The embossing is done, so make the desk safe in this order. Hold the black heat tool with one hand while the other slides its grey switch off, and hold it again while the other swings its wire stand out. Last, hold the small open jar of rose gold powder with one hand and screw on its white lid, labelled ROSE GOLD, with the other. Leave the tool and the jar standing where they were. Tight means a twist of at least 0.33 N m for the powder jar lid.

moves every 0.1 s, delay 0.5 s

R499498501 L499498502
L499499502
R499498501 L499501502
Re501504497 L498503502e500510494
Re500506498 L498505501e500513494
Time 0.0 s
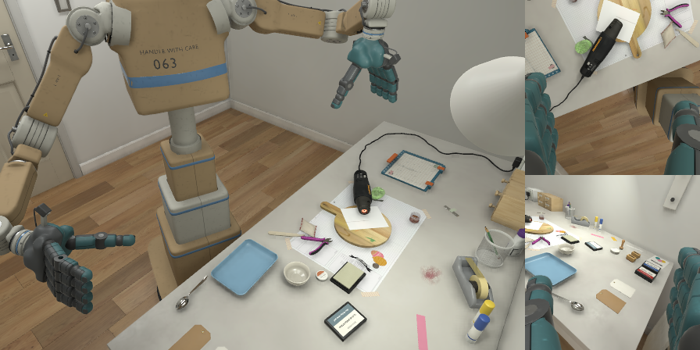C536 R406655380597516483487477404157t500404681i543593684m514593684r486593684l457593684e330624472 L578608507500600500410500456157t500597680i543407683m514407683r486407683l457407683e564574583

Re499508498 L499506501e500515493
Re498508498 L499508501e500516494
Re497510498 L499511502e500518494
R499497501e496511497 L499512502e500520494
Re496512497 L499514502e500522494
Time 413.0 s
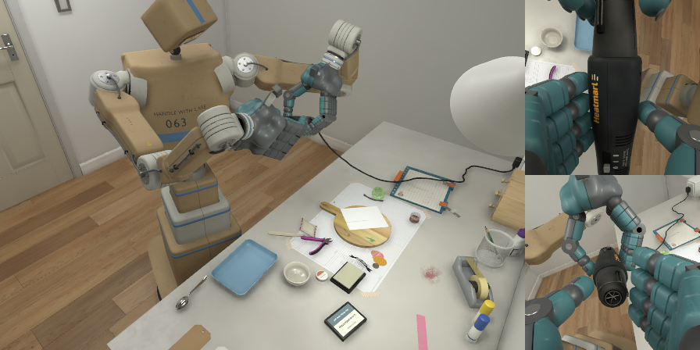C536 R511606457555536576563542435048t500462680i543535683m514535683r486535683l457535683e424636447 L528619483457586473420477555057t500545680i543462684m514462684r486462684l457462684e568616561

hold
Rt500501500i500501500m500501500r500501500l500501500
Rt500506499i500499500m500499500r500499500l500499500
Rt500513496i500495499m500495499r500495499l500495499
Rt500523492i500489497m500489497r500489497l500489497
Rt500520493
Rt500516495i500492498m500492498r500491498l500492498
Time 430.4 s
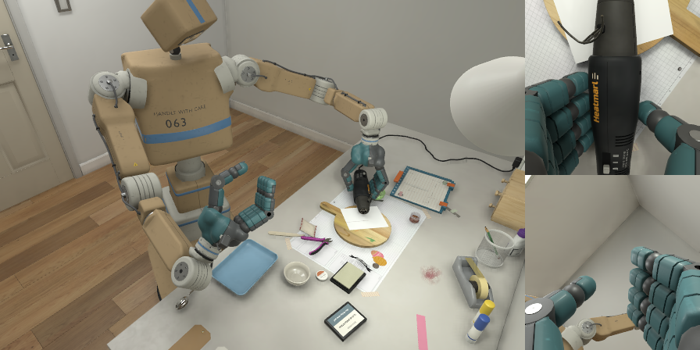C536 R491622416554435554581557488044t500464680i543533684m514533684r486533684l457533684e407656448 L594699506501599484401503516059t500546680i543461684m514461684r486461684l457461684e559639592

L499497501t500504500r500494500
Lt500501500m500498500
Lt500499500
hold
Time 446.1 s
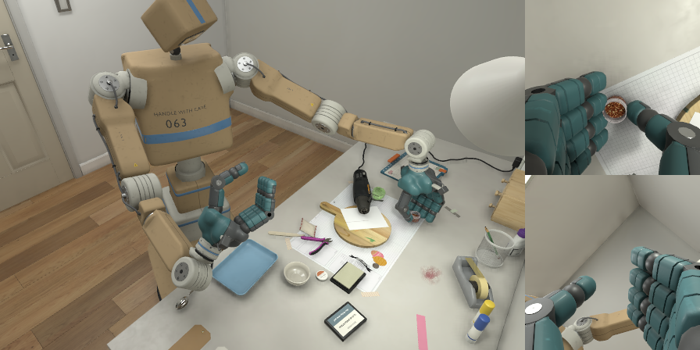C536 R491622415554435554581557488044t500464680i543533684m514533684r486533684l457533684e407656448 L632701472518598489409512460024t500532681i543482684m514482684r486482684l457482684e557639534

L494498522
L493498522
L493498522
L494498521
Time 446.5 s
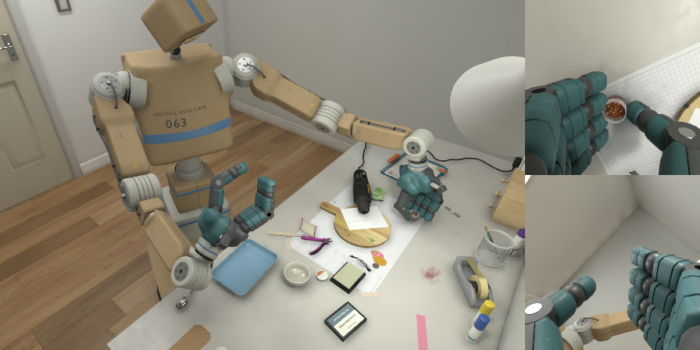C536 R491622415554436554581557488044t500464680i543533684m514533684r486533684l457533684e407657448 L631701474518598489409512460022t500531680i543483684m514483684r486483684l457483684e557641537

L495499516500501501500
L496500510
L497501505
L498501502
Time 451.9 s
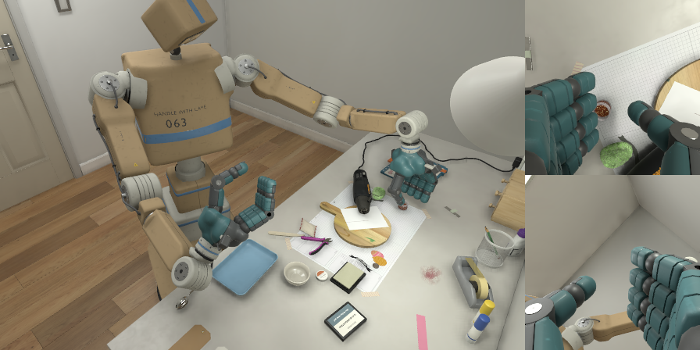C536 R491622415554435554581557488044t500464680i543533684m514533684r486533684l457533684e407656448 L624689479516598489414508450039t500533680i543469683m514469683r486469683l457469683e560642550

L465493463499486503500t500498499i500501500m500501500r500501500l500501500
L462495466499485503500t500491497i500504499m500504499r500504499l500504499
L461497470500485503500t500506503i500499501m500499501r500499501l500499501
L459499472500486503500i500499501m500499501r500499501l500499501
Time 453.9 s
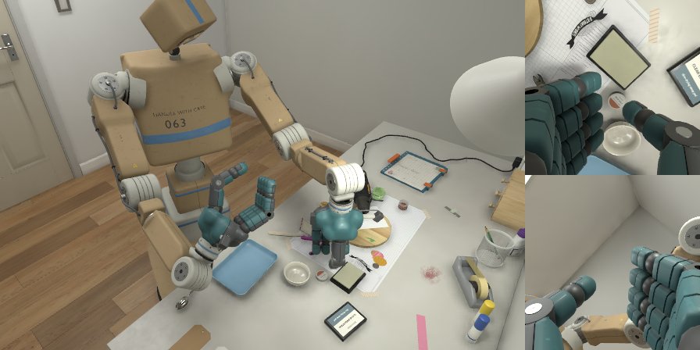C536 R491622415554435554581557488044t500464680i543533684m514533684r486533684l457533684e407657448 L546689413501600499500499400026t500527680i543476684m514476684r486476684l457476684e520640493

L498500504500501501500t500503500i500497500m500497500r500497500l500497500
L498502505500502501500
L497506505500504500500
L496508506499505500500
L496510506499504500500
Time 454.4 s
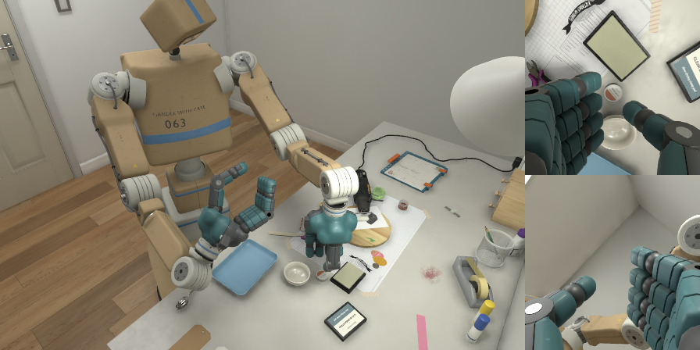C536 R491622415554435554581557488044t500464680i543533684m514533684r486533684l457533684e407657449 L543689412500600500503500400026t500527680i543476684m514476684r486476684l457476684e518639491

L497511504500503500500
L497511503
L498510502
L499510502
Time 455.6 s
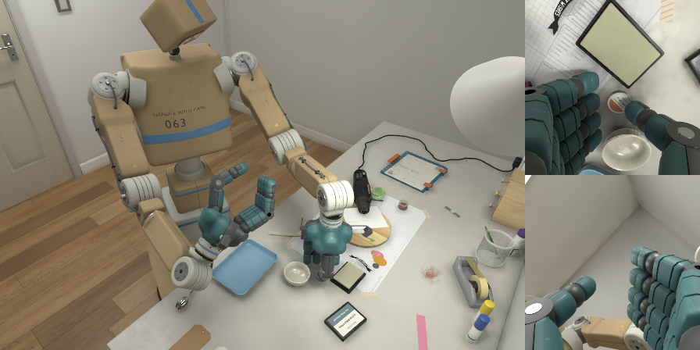C536 R491622415554435554581557488044t500464680i543533684m514533684r486533684l457533684e407657448 L542702414500600500495500400031t500530681i543473684m514473684r486473684l457473684e516646494

Lt500497500i500503500m500503500r500503500l500503500
Li500502500m500502500r500502500l500502500
L499501504t500488497i500505499m500505499r500505499l500505499
L499501506t500479492i500509497m500509497r500509497l500509497
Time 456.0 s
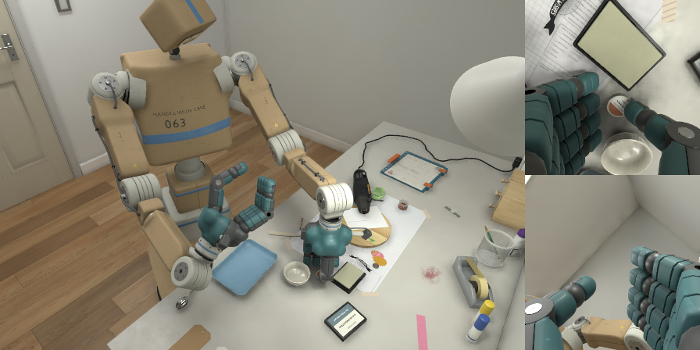C536 R491622415554435554581557488044t500464680i543533684m514533684r486533684l457533684e407657448 L542703414500600500495500400031t500529680i543473684m514473684r486473684l457473684e516646494

L499501506t500475489i500511496m500511496r500511496l500511496
L499500505t500483493i500509498m500509498r500509498l500509498
Lt500493498i500504500m500504500r500504500l500504500
L498500503t500498500i500501500m500501500r500501500l500501500
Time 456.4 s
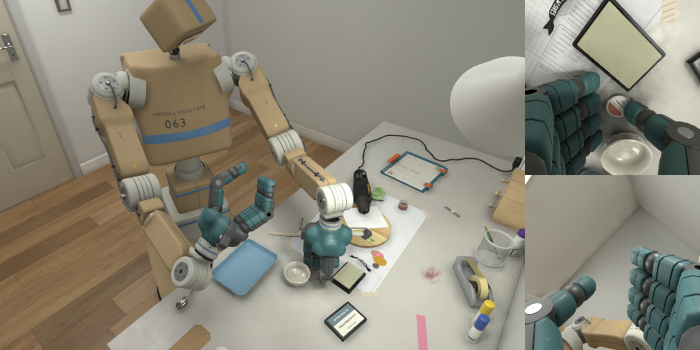C536 R491622415554435554581557488044t500464680i543533684m514533684r486533684l457533684e407657448 L542703414500600499495499400028t500528680i543475684m514475684r486475684l457475684e516647494

Lt500503502i500498501m500498501r500498501l500498501
Lt500506503i500496501m500496501r500496501l500496501
Lt500507502
Lt500502502i500499501m500499501r500499501l500499501
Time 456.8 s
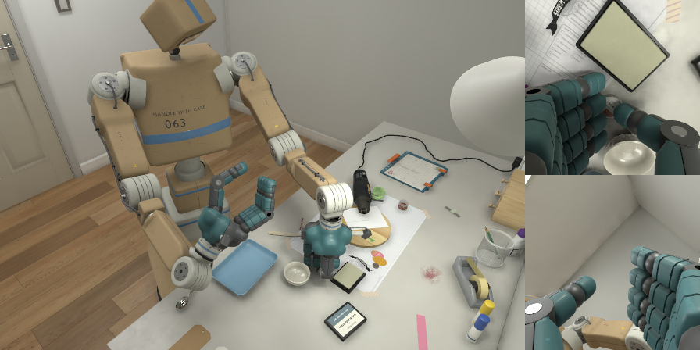C536 R491622415554435554581557488044t500464680i543533684m514533684r486533684l457533684e407657448 L542704415500600500495500400008t500515676i543481681m514481681r486481681l457481681e516648495

Lt500492497i500504499m500504499r500504499l500504499
Lt500482493i500509498m500509498r500509498l500509498
Lt500479491i500510497m500510497r500510497l500510497
Lt500481491i500509497m500509497r500509497l500509497
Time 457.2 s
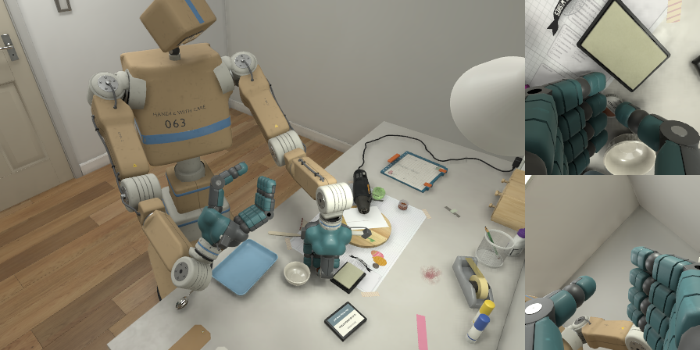C536 R491622415554435554581557488044t500464680i543533684m514533684r486533684l457533684e407657448 L542704415500600500495500400012t500518678i543481682m514481682r486481682l457481682e516648495

hold
hold
L499497502
L499492502
L499483502
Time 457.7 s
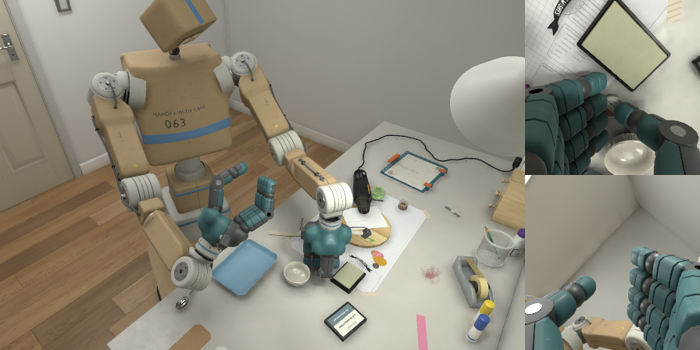C536 R491622415554435554581557488044t500464680i543533684m514533684r486533684l457533684e407657448 L542704415500600500495500400008t500516677i543483682m514483682r486483682l457483682e516648495

L501475503
L508472506
L518475509500500499500
L529481513500500499500
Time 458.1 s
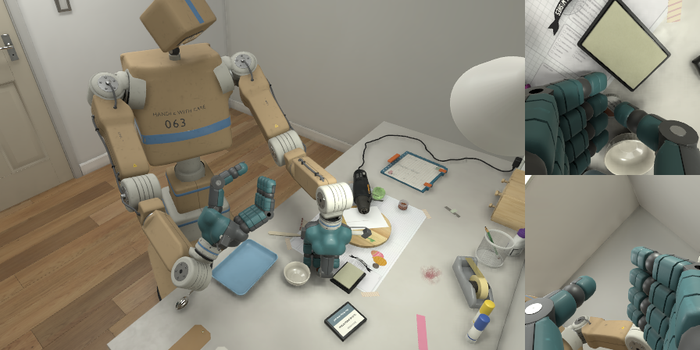C536 R491622415554435554581557488044t500464680i543533684m514533684r486533684l457533684e408657448 L542703415500600500495500400007t500516677i543483682m514483682r486483682l457483682e516648495

L539486517500500499500
L544489521500499499500
L545489524499499498500
L545490526
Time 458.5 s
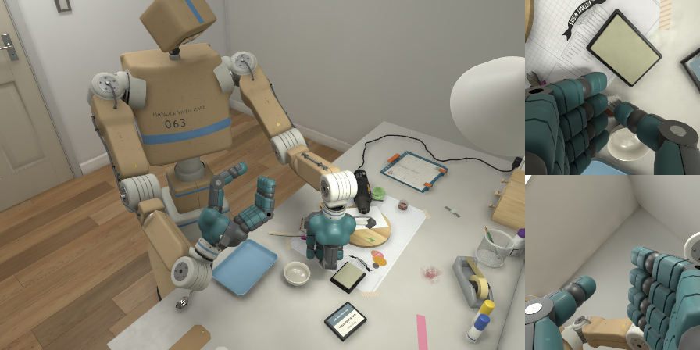C536 R491622415554435554581557488044t500464680i543533684m514533684r486533684l457533684e407657448 L545694417500600500495500400007t500516677i543483682m514483682r486483682l457483682e518646495

L544490526500499498500
L543490527500499497500
L542489528500500497500
L542490530500499497500
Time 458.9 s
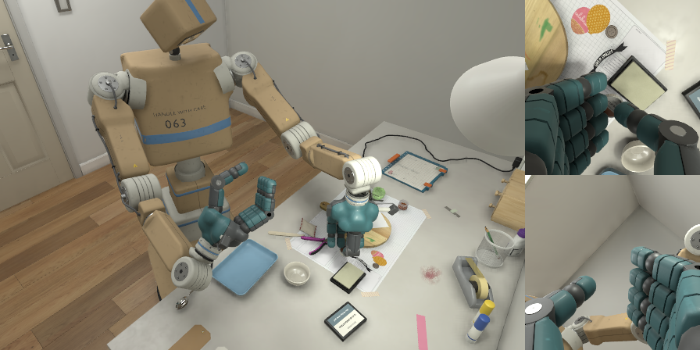C536 R491622415554435554581557488044t500464680i543533684m514533684r486533684l457533684e407657448 L562689424502600500496500400007t500516677i543483682m514483682r486483682l457483682e527642498

L542490531500499497500
L540490531500499497500
L540490532499499497500
L539491533499499497500
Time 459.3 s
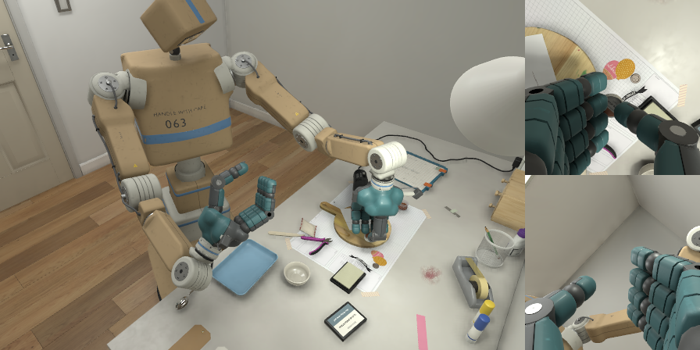C536 R491622415554436554581557488044t500464680i543533684m514533684r486533684l457533684e407657448 L582685435504600499497499400007t500516677i543483682m514483682r486483682l457483682e538639506

L537493535500499497500
L534496537500499497500
L529500540500499497500
L522506543500499497500
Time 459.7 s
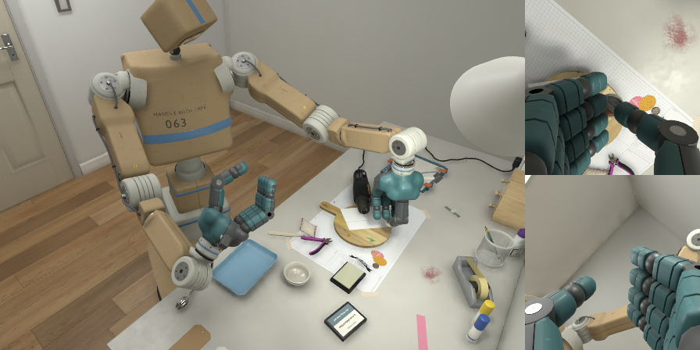C536 R491622415554436554581557488044t500464680i543533684m514533684r486533684l457533684e407657448 L602682447508600499498499400007t500516677i543483682m514483682r486483682l457483682e547635513

L515512545500499497500
L508518544501499497500
L502521540
L498519530501499499500
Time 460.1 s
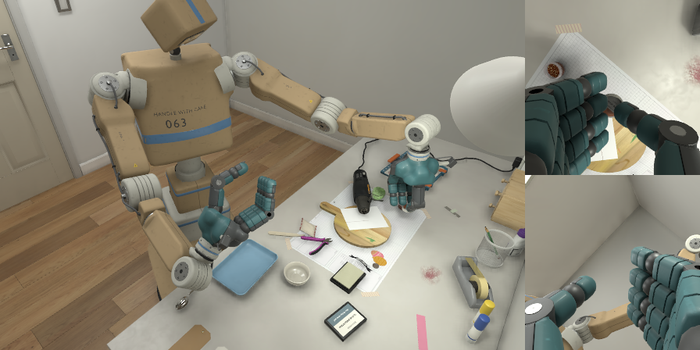C536 R491622415554435554581557488044t500464680i543533684m514533684r486533684l457533684e407657448 L618680462511599499499499400007t500516677i543483682m514483682r486483682l457483682e554631522

L497515520
L497510510
L498505504
hold
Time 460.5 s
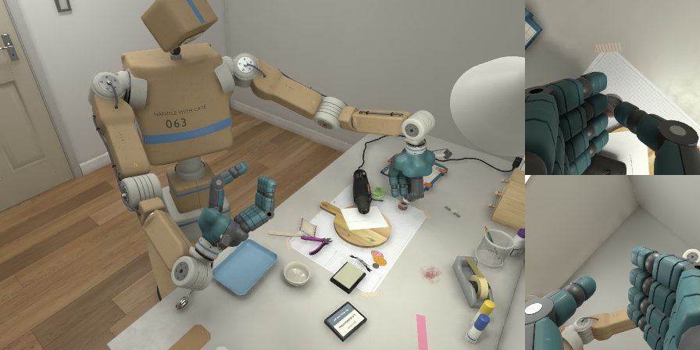C536 R491622416554436555581557488044t500464680i543533684m514533684r486533684l457533684e407657448 L625687481515599499500499400007t500516677i543483682m514483682r486483682l457483682e559638540

hold
hold
L500500501
L501502501
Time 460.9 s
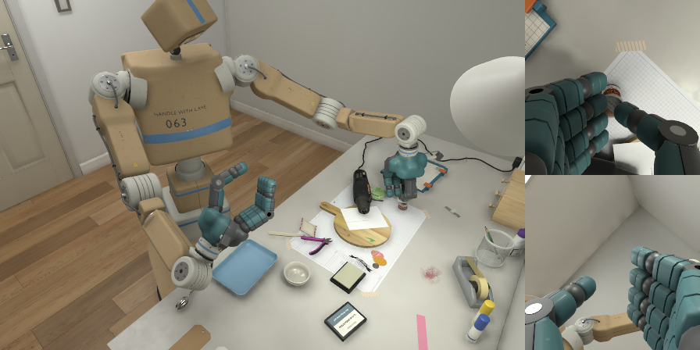C536 R491622415554435554581557488044t500464680i543533684m514533684r486533684l457533684e407656448 L625694488516599500501500400007t500516677i543483682m514483682r486483682l457483682e559644550

L501503501
L501502501
L500500501
L500498501
L501497501
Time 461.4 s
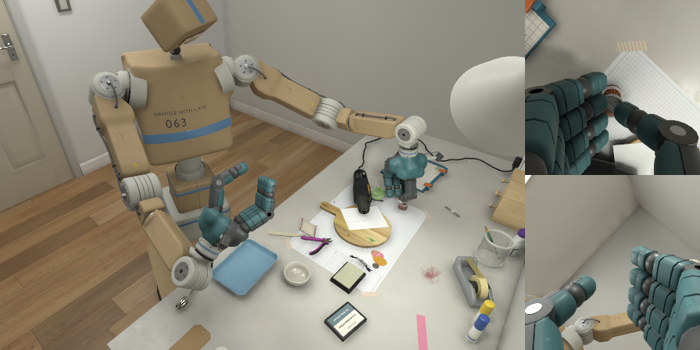C536 R491622416554435554581557488044t500464680i543533684m514533684r486533684l457533684e407656448 L625695488516599500501500400007t500516677i543483682m514483682r486483682l457483682e559644549

L501498501
L500498501500500501500
L500498501500500502500
L500498501500500503500
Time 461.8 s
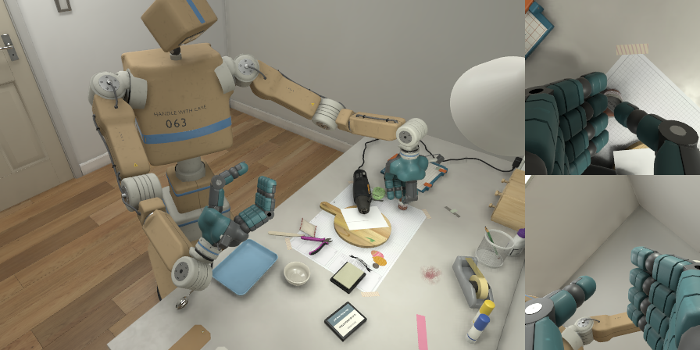C536 R491622415554435554581557488044t500464680i543533684m514533684r486533684l457533684e407657448 L627697488516599500501500400007t500516677i543483682m514483682r486483682l457483682e559644549

L499498501500500503500
L499498501500500503500
L499498501499499503500
L499498501499499504500
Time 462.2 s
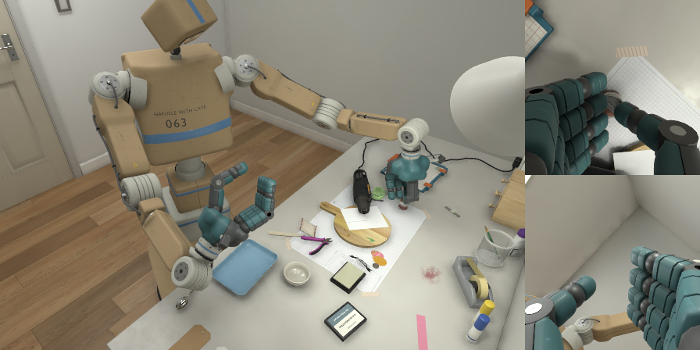C536 R491622415554435554581557488044t500464680i543533684m514533684r486533684l457533684e407657448 L628697488515599500501500400007t500516677i543483682m514483682r486483682l457483682e559643547

L499498502500500504500
L499497501500500503500
L499498501500500503500
L498498502500500503500
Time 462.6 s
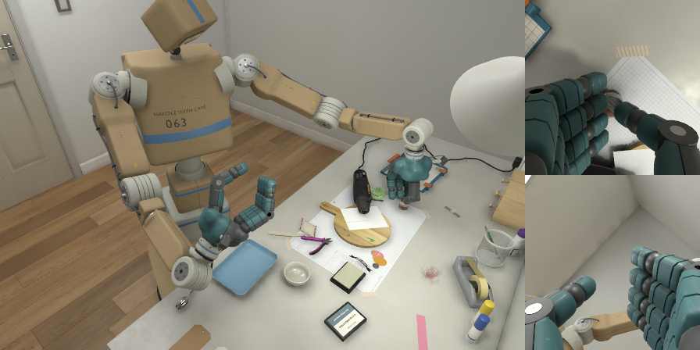C536 R491622415554435554581557488044t500464680i543533684m514533684r486533684l457533684e407657448 L628697488510599501501501400007t500516677i543483682m514483682r486483682l457483682e559640544

L497498502500500502500
L497499502500500501500
hold
L497499502500503500500
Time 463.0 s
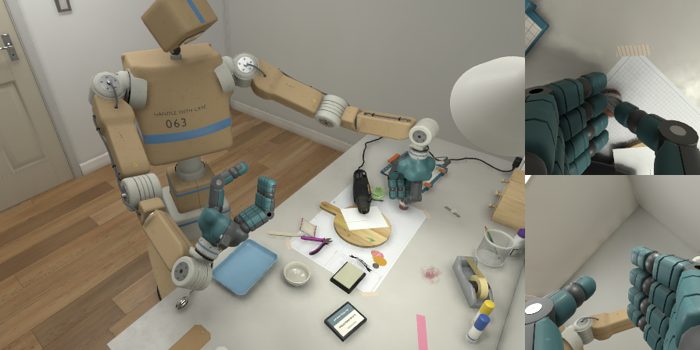C536 R491622415554435554581557488044t500464680i543533684m514533684r486533684l457533684e407657448 L629697488504600500501500400007t500516677i543483682m514483682r486483682l457483682e560637540

L497500502500507500500
L496500502500512500500
L495499503500516499500
L495499503499518499500
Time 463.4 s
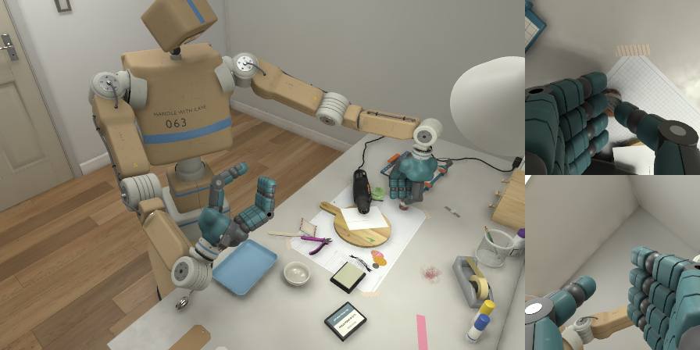C536 R491622415554435554581557488044t500464680i543533684m514533684r486533684l457533684e407657448 L629697488500600500501500400007t500516677i543483682m514483682r486483682l457483682e560633536

L496499503499518500500
L497500502500516500500
L496500502500513500500
L496499502500508500500
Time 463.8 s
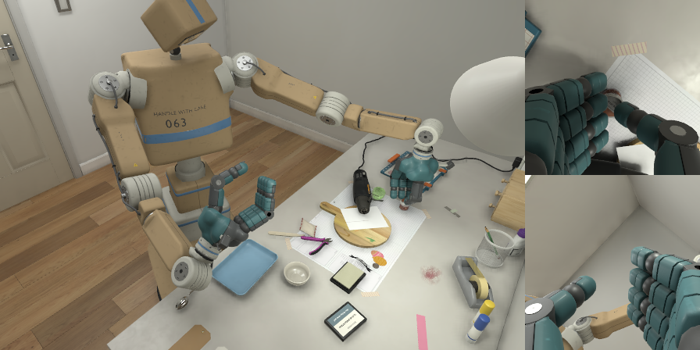C536 R491622415554435554581557488044t500464680i543533684m514533684r486533684l457533684e407656448 L629697488500600501491500400007t500516677i543483682m514483682r486483682l457483682e560632535

hold
hold
hold
hold
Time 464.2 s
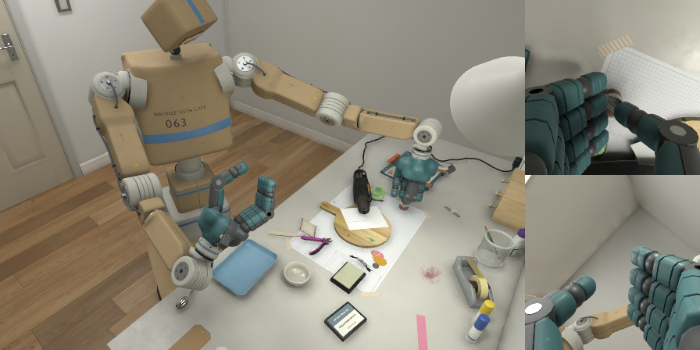C536 R491622416554436554581557488044t500464680i543533684m514533684r486533684l457533684e407656448 L629697488500600500465500406007t500516677i543483682m514483682r486483682l457483682e560633536

hold
hold
hold
hold
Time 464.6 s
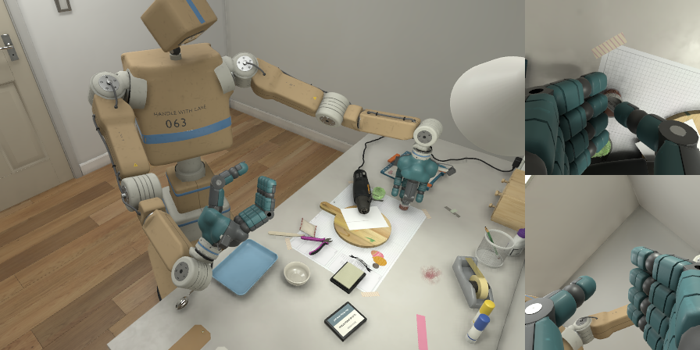C536 R491622415554435554581557488044t500464680i543533684m514533684r486533684l457533684e407656448 L629697488500600500459500409007t500516677i543483682m514483682r486483682l457483682e560633536

hold
hold
hold
hold
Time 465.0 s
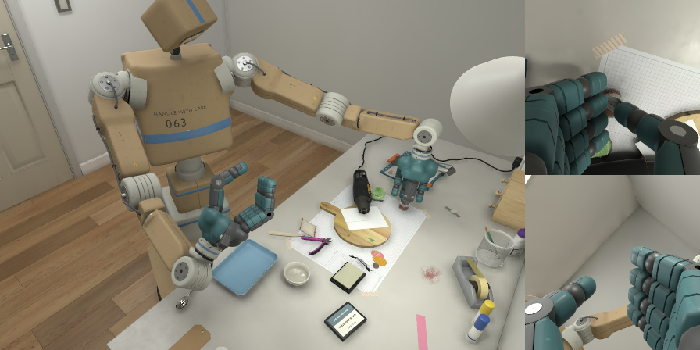C536 R491622415554435554581557488044t500464680i543533684m514533684r486533684l457533684e407656448 L629698488500600500459500409007t500516677i543483682m514483682r486483682l457483682e560633536

L496498503
L496496503
L497493502
L497490502
L497490502
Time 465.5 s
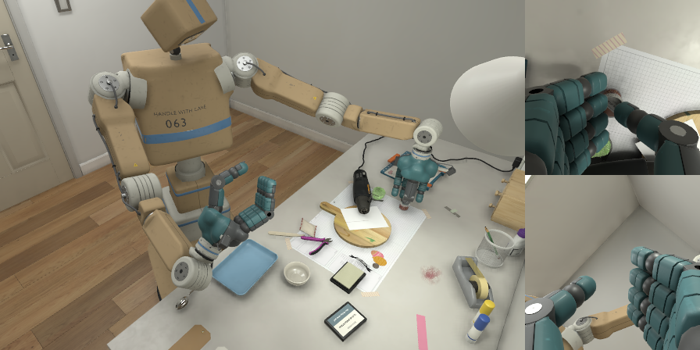C536 R491622415554435554581557488044t500464680i543533684m514533684r486533684l457533684e407656448 L629698488500600500459500409007t500516677i543483682m514483682r486483682l457483682e560633536

L496492502
hold
hold
hold
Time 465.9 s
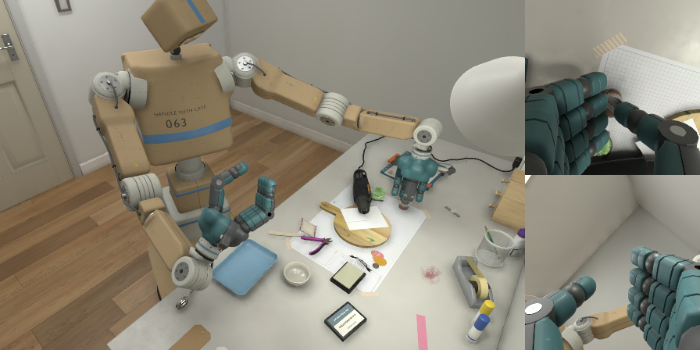C536 R491622415554436554581557488044t500464680i543533684m514533684r486533684l457533684e407657448 L629697488500600500459500409007t500516677i543483682m514483682r486483682l457483682e560633537

L497497502
hold
hold
hold
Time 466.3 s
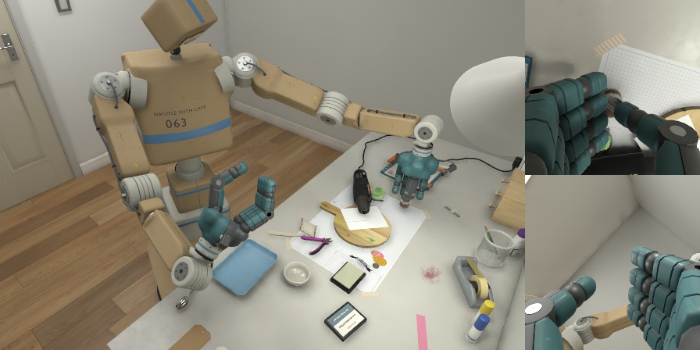C536 R491622415554435554581557488044t500464680i543533684m514533684r486533684l457533684e407657448 L628694488500600500459500409007t500516677i543483682m514483682r486483682l457483682e560633537

hold
hold
hold
hold
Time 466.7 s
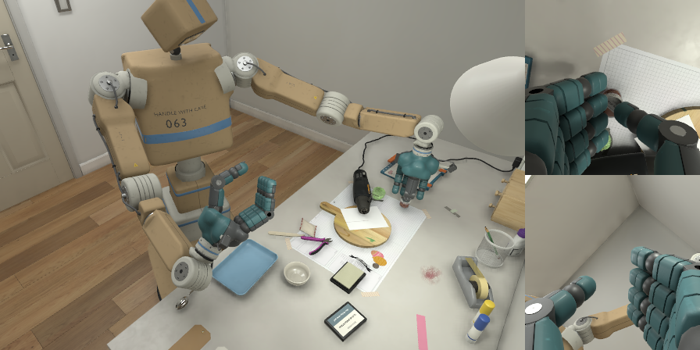C536 R491622415554435554581557488044t500464680i543533684m514533684r486533684l457533684e407657448 L629694488500600500459500409007t500516677i543483682m514483682r486483682l457483682e560632537

hold
hold
hold
hold
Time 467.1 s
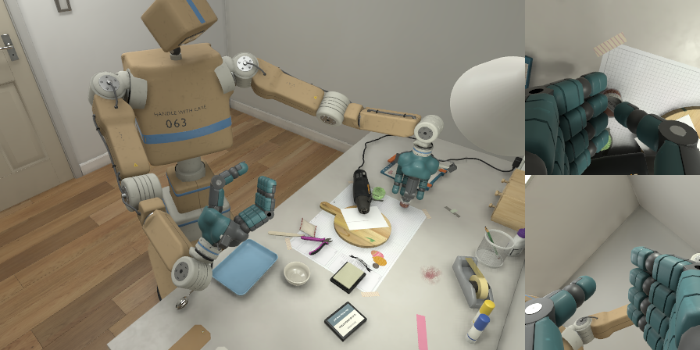C536 R491622415554435554581557488044t500464680i543533684m514533684r486533684l457533684e407657448 L629694488500600500459500409007t500516677i543483682m514483682r486483682l457483682e560632537

hold
hold
hold
hold
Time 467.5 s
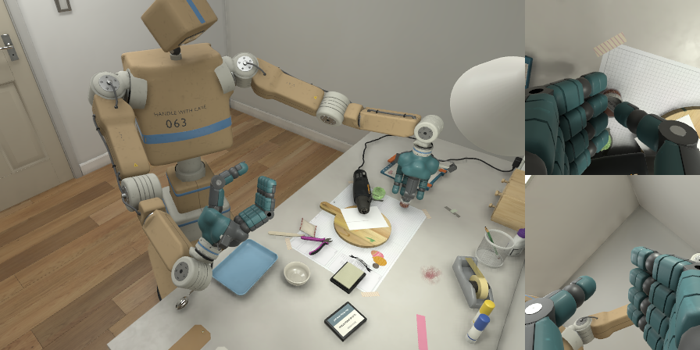C536 R491622415554435554581557488044t500464680i543533684m514533684r486533684l457533684e407657448 L629694488500600500459500409007t500516677i543483682m514483682r486483682l457483682e560632537

hold
hold
L496494502
L496489501
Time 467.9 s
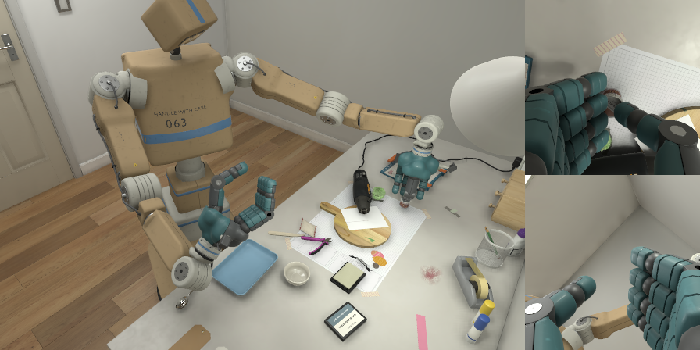C536 R491622415554435554581557488044t500464680i543533684m514533684r486533684l457533684e407657448 L629694488500600500459500409007t500516677i543483682m514483682r486483682l457483682e560632537

L497482501
R498497503 L496476500499500500500
R499497504 L490470497497501501500
R500497506 L484467494495503501500
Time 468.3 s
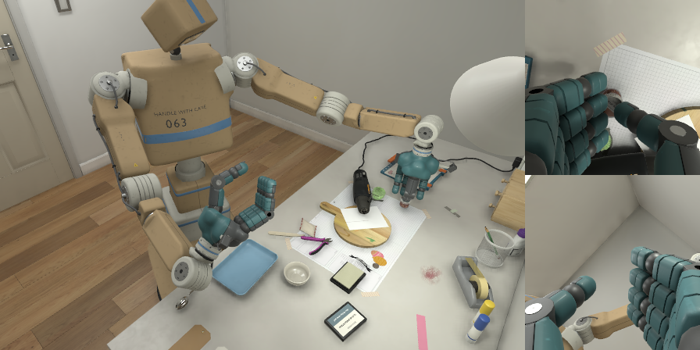C536 R491622415554435554581557488044t500464680i543533684m514533684r486533684l457533684e407657448 L629694488500600500459500409007t500516677i543483682m514483682r486483682l457483682e560632537

R501496508500500499500 L476467490492504501500
R503496509501499498500 L469468488490505502500
R504496509 L464469486489506503500
R504495509500499499500 L461469486489507504500
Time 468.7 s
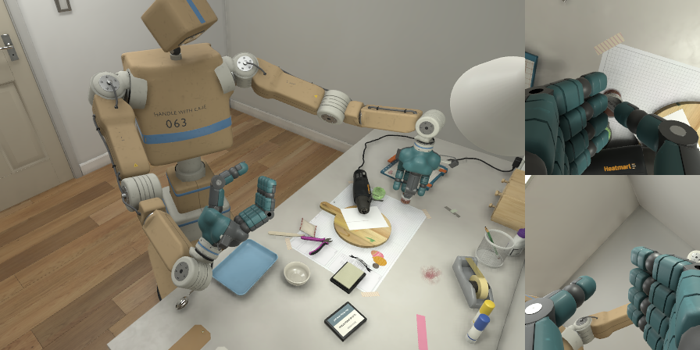C536 R491622416554435554581557488044t500464680i543533684m514533684r486533684l457533684e407657448 L628688488500600500459500409007t500516677i543483682m514483682r486483682l457483682e561631538

R502496509500499499500 L460469487490506504500
R502496509 L460469487491506504500
R503496508501500499500 L459469487492506504500
R503496508501500498500 L459469487493506504500
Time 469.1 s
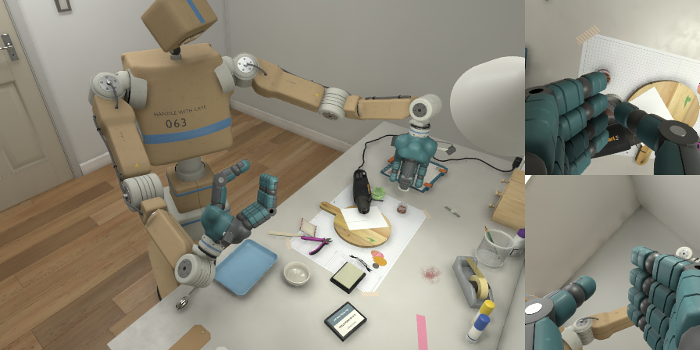C536 R492621418552435554582556488044t500464680i543533684m514533684r486533684l457533684e408658450 L619675483499599489454490412007t500516677i543483682m514483682r486483682l457483682e563632547

R503496508 L460469487493506504500
R503496508500499499500 L460469487493506504500
R503496508500499499500 L460468487493506504500
R503496509501499499500 L460468487494506504500
